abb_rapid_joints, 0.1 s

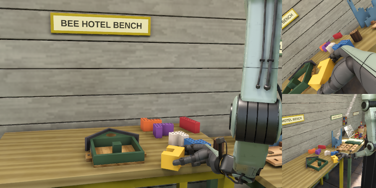R joints 103 -21 77 103 -51 -44, 239 -314 39, 94 -23 -26, -24 -97 0, 106, tips 19 -8 148, 30 120 150, 8 115 150, -14 48 80. Torso joints 824. Base. Camera 283 715 460, 11 -98 -18, -99 -11 2
MoveAbsJ [102.7,-21.4,76.6,103.2,-51.2,-44.1], vmax, fine, tool0;
g_MoveTo 106.1;
Set_thumb [19.3,-8.1,148.5];
Set_index [30.3,119.6,150.3];
Set_middle [7.9,114.6,149.6];
Set_ring [-13.7,48.2,79.8];
Set_torso [823.8];
Set_base [0.0,0.0,0.0];

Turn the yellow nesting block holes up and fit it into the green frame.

g_MoveTo 102.1;
Set_thumb [19.3,-3.6,148.5];
Set_index [30.3,118.7,149.8];
Set_middle [7.9,111.1,149.6];
Set_ring [-13.7,48.2,79.9];
